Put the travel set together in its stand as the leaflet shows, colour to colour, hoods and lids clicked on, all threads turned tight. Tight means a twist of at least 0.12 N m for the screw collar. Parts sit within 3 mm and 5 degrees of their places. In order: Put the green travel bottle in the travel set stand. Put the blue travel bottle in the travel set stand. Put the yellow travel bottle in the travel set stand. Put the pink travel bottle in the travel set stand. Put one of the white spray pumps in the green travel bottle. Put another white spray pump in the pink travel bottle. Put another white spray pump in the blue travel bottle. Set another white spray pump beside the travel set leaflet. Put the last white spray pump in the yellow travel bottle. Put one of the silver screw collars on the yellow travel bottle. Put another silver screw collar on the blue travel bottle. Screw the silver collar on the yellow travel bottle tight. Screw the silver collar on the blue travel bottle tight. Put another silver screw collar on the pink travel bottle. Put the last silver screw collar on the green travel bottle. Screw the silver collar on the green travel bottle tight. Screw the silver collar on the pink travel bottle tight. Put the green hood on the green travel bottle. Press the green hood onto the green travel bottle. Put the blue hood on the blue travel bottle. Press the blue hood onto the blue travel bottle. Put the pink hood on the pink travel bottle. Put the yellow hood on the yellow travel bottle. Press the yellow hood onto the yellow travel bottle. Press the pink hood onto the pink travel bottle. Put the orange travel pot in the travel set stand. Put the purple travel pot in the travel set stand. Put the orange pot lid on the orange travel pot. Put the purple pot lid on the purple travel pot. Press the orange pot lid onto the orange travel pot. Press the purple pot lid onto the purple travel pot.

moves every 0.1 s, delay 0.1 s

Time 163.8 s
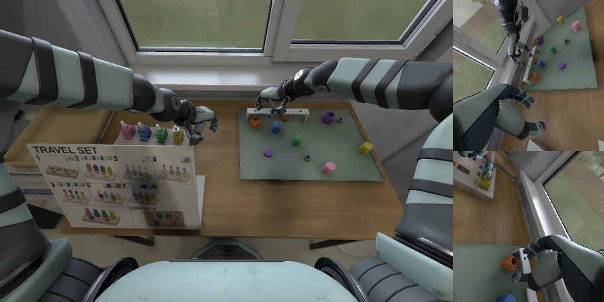C558 R534620369500600500436500576038t512514604i520565605m505565605r492534555e580539296 L484611339500600500435500424038t513486604i520435606m505435606r492467555e428514282 E500557

B499433500
B500435500
B499439500
B499445500
B499451500
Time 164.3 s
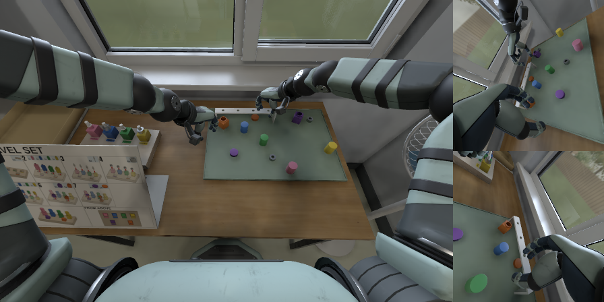C558 R533620369499600500436500576038t512514604i520565605m505565605r492534555e580539296 L484611339500600500435500424038t513486604i520435606m505435606r492467555e428514282 E500557

B500458500
B500465500
B500473500
B500482500
B500492500
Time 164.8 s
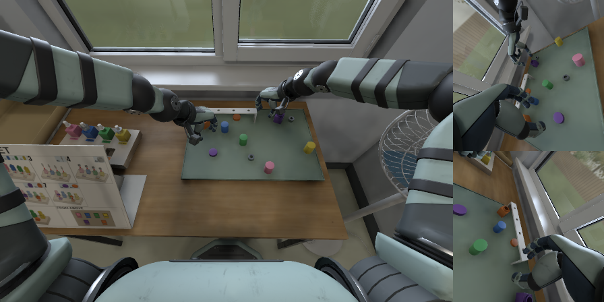C558 R533620369499600500436500576038t512514604i520565605m505565605r492534555e582539296 L484611339500600500435500424038t513486604i520435606m505435606r492467555e430514282 E500557

hold
hold
R511504506500504500500 L511508499500501500500 B500500500
R527511514500509500500 L527517500500502500500
R542518522500514500500 L542527502500503500500
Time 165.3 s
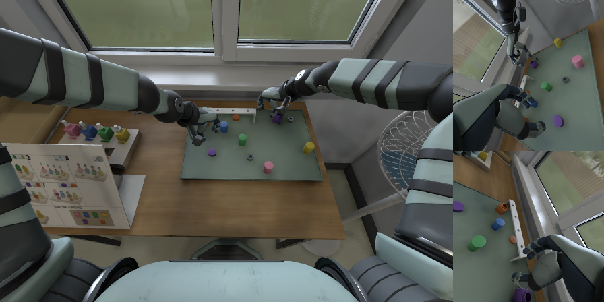C557 R538621371500600500439500579038t512514604i520565605m505565605r492534555e585540296 L488613339500600500435500424038t513486604i520435606m505435606r492467555e434514284 E500557

R549521527500516500500 L549533503500503500500
R551521530500518500500 L551536502500504500500
R550520529500518500500 L550536501500504500500
R546520526501517499500 L546534500501503500500
R540521522501515499500 L540532500501503500500
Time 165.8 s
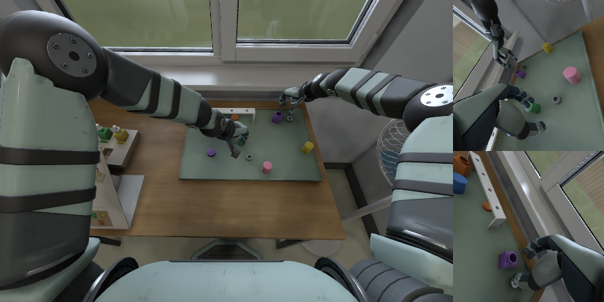C558 R561632386500600499465500594038t512514604i520565605m505565605r492534555e585550299 L512630340500600499430499429038t513486604i520435606m505435606r492467555e453527296 E500557

R524523514501509499500 L525529500
R509522506 L509525500
R501514500 L500515499500500499500
R499504498500500500500 L498505499
hold
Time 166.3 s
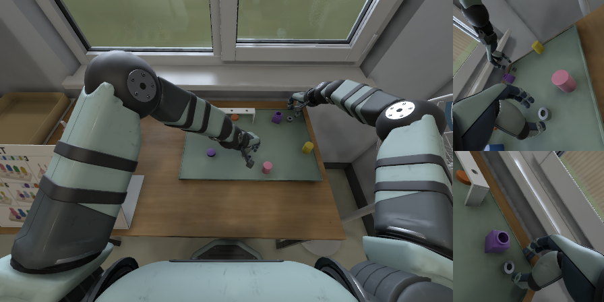C558 R570643391500600500475500597038t512514604i520565605m505565605r492534555e582561303 L521643340500600500428500430038t513486604i520435606m505435606r492467555e464539300 E500557

R499498498
hold
hold
hold
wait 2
R499498499 L498499499
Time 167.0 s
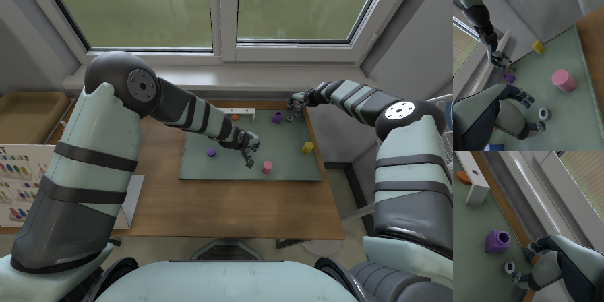C558 R570643391500600500475500597038t512514604i520565605m505565605r492534555e582562303 L521643341500600500429500430038t513486604i520435606m505435606r492467555e464539301 E500557

hold
hold
L498499499
hold
L499499499
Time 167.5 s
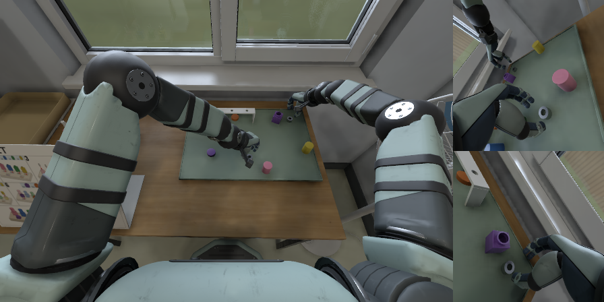C558 R570643391500600500475500597038t512514604i520565605m505565605r492534555e582562303 L521643341500600500429500430038t513486604i520435606m505435606r492467555e463539301 E500557

R498505498 L501504500
R497517498 L503513501
R497525499t500503500i500497500m500497500 L503520501t500496500i500505499m500504499
R499526499t500505500i500495500m500495500 L501522500t500495500i500507499m500506499
R499518499 L499516500t500495500m500505500
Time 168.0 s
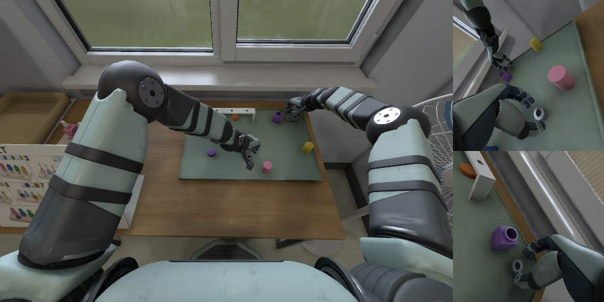C558 R569650391500600500475500597035t513516604i520563605m505563605r492534555e581566304 L522649342500600500428500430034t513484604i520438605m505437605r492467555e465544302 E500557

R499508498t500504500i500495500m500495500 L499507499t500496500i500504500m500504500
Rt500503500i500495500m500495500 Lt500496500i500504500m500504500
Rt500503500i500495500m500495500 Lm500505500
Rt500503500i500495500m500495500 Lt500496500i500504500m500504500
Rt500503500i500495500m500495500 L499500499t500496500i500504500m500504500
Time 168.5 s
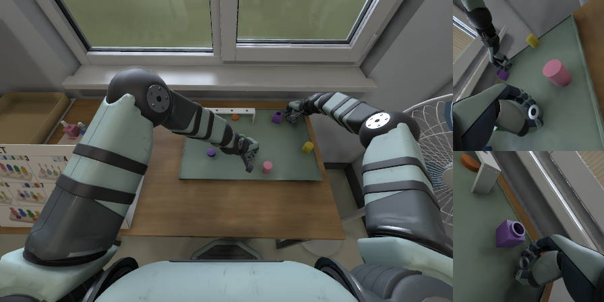C558 R570654391500600500475500597022t513521604i520555605m505555605r492534555e580570305 L522652342500600500429500430021t513479604i520445605m505445605r492467555e466547303 E500557

Rt500499500i500495500m500495500 Lt500501500i499499500m500505500
Rt500503499i499499499m500499499 Lt500498500i499501500m500501500
R499497498t501509498i499499499m500499499r500500498 L499497499t500492498i499503499m500501499r500499499
R499487498t501514497i499498499m500498498 L499486499t501489498i500504499m500501499r500500497
R499476498t501512498i499496499r500500497 L497474500501499500500t500492498i500503499
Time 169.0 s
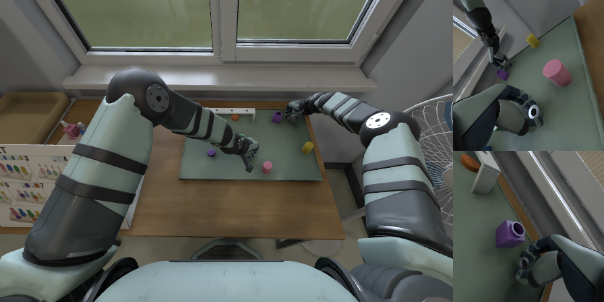C558 R569653391500600500475500597019t513522604i520554605m505554605r492534555e580570305 L522651341500600500428500430020t513478605i520445605m506446605r492466555e466547303 E500557

R496469494500497500500i499494499m500494498 L489466502501492500500i499504499m500503499r500500498
R493466489500493500500t500509498i499493498r500500498e511478493 L479464504500484500500t501493498r500500498
R487462481500486500500r500500498 L468462509500475500500i499505499r500500498
R481459474500480500500t500510497r500500498 L459462512500469500500m499504498r500500498
R478457469500476500500 L455462513500465500500t501492498r500500498e485474486
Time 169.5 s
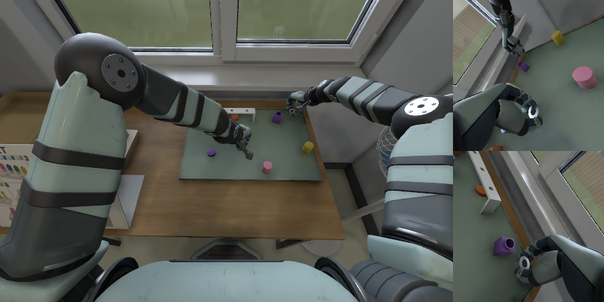C558 R566636386500600500461500592018t513523604i520553605m505553605r492534551e585557301 L512634345500600500450500414019t513477604i520445605m506446605r492466551e461533298 E500557

R477456468500475500500r500500498 L453462512500465500500r500500498
R478457470499476500500 L454463512500465500500t501491498r500499498
R480460472499478500500 L456464512500466501500t501490497i499506498m500504499
R484468477500483500500r500501498 L464470511500471501500r500499499
R488477483500487500500 L473477508501479500500t501489497i499507498r500499499
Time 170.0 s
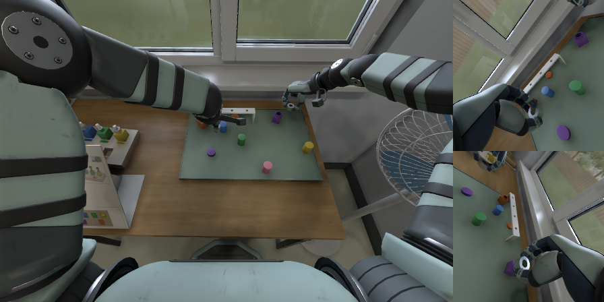C558 R555613371500600500426500567018t513522604i520553605m505553605r492534549e592538290 L487613352500600500514500401018t513477604i520445605m505447605r492465548e455519289 E500557

R493487491 L485488504501488500500
L494495501
Rr499501499
hold
R499499498500499500500
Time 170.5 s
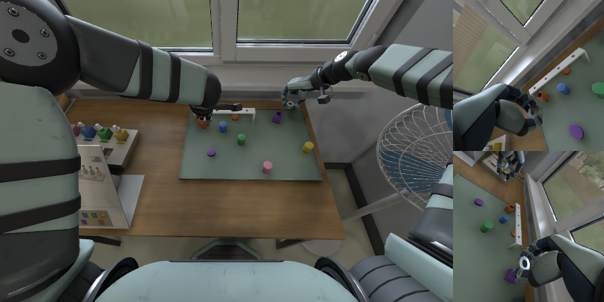C558 R553610368500600500422500562018t513522604i520553605m505553605r491536547e591536289 L484610353500600500524500403018t513477604i520445605m505447605r492465547e455518288 E500557

hold
R499499499500500500500 B500502501
L499500499 B501507502
B502516503
B502526504
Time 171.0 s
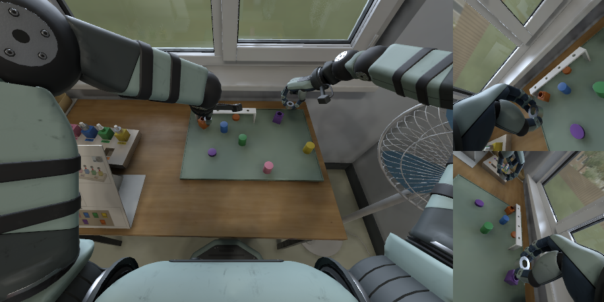C558 R553610368500600500422500562018t513522604i520553605m505553605r491536547e591536289 L483610353500600501524501403018t513477604i520445605m505447605r492465547e454518288 E500557

B502535506
B503542509
B504549510
B505555511
B505561512
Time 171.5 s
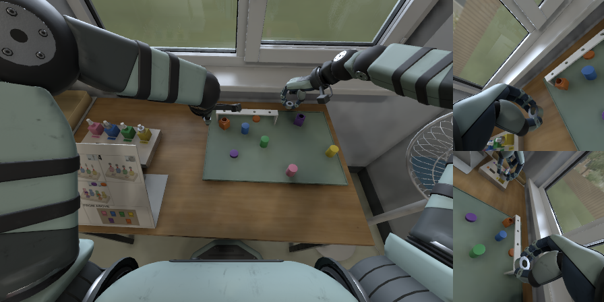C558 R553610368500600500422500562018t513522604i520553605m505553605r491536547e594536289 L483610353500600501524500403018t513477604i520445605m505447605r492465547e457518288 E500557

B505565513
B505569513
B505572514
B505573515
B506573515
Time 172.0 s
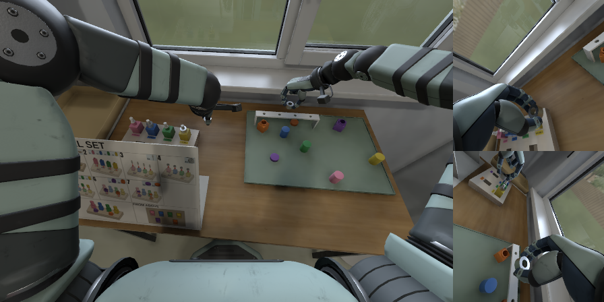C558 R553610368500600500422500562018t513522604i520553605m505553605r491536547e595536288 L483610353500600500524500403018t513477604i520445605m505447605r492465547e459518288 E500557

B506572514
B506570513
B505567513
B505563513
B504557512
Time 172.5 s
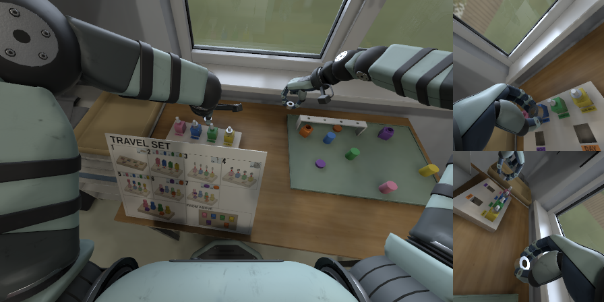C558 R554610368500600500422500562018t513522604i520553605m505553605r491536547e596536288 L484610353500600500524500403018t513477604i520445605m505447605r492465547e459518288 E500557

B504551510
B503544508
B503537507
B502529506
B502520504
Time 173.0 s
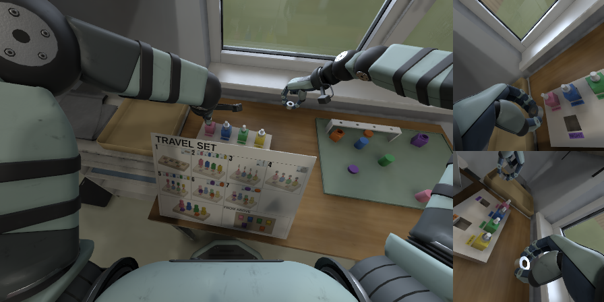C558 R554610368500600500422500562018t513522604i520553605m505553605r491536547e594536289 L484610353500600500524500403018t513477604i520445605m505447605r492465547e457518288 E500557

B501511502
hold
Ri500495499 Lt500490498i499508498r500499499
hold
hold
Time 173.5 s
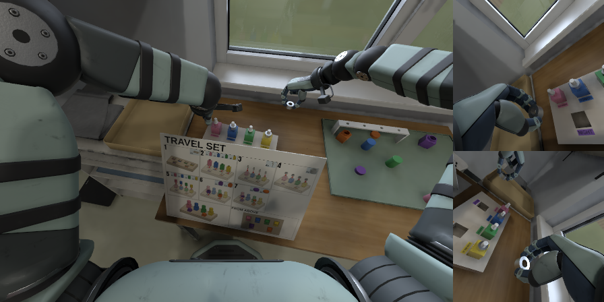C558 R553610368500600500422500562018t513523604i521553605m505553605r491536547e591536289 L484610353500600500524500403018t512477604i520446605m505447605r492464547e454518288 E500557

hold
hold
hold
Lt502489498
hold
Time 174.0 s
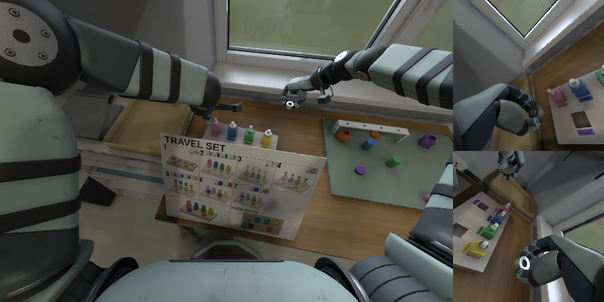C558 R553610368500600500422500562018t513523604i521553605m505553605r491536547e592536289 L484610353500600500524500403018t511477604i520446605m505447605r492464546e455518288 E500557

hold
R486503496500489500500 L501504508
R472507493500478500500 L503509518
R463510492500471499500 L505515528
R460511492500468499500 L506518534501499500500
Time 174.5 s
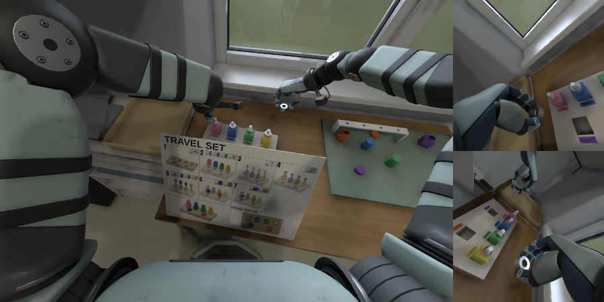C557 R546613367500600500411500545018t513523604i521553605m505553605r491536547e589537292 L485613359500600500524500403018t512477605i520446605m505447605r492464546e456520290 E500557

R458511491500466500500 L506520531t503489497m501504499
R459511490500466500500 L505521524
R461512490501467500500 L502520513
R464514490501470500500 L500518503
R476518493500481500500 L499510499
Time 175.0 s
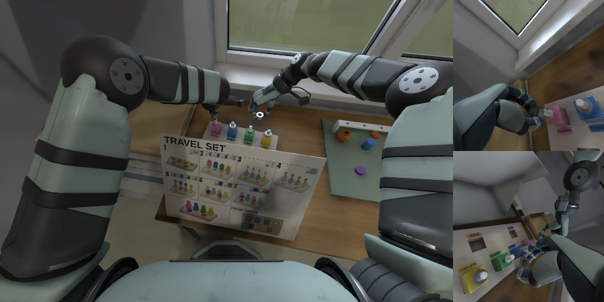C558 R526619362500600500401500487018t513523604i521553605m505553605r491536547e573543302 L487624371500600501525501403018t513477605i520446605m506448605r492464546e462533298 E500557

R490521496
R499515498
R500505499
hold
hold
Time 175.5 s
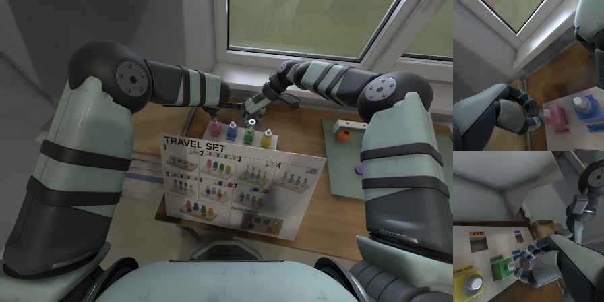C558 R522626361500600500403499476018t513523604i521553605m505553605r491536547e567550306 L487626371500600501525501403018t513477605i520446605m506448605r492464546e463535299 E500557

hold
R499503498501500500500 L501502501500500501500
R498507497502500500500 L503504502
R498508497t502511497 L503507501
R499507498 L500508500
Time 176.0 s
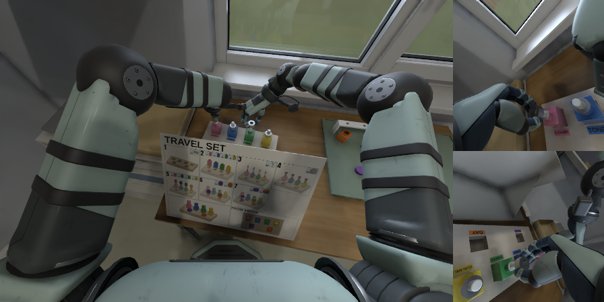C558 R521628361499600501403500476018t513523604i521553605m505553605r491536547e567550306 L488627372499600501525501403018t513477605i520446605m506448605r492464546e464536299 E500557

R499507499 L499510499
R499508499 L499509499
R500508498
R500507498 L499502498
R500504499
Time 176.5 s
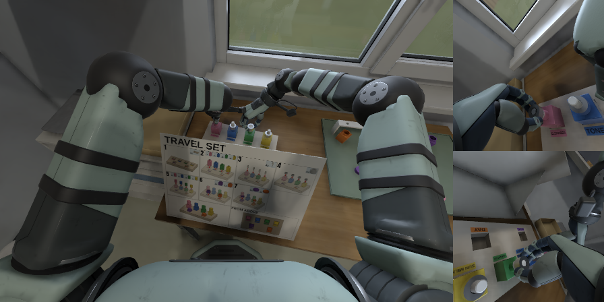C558 R521632361499600501403500476018t514523604i521553606m505553605r491536547e567552307 L489630372499600502525502403018t513477605i520446605m506448605r492464546e465539301 E500557

hold
hold
hold
Rt500510498i498494498
hold
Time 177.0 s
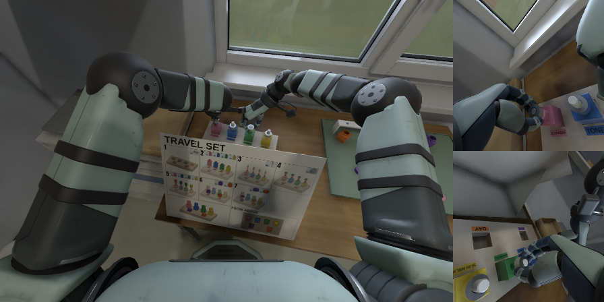C558 R521633361499600501403500476018t514523604i521553606m505553605r491536547e567553307 L488630372499600502525502403018t513477605i520446605m506448605r492464546e465539301 E500557

R500500499
hold
hold
hold
L500495499
L500488499
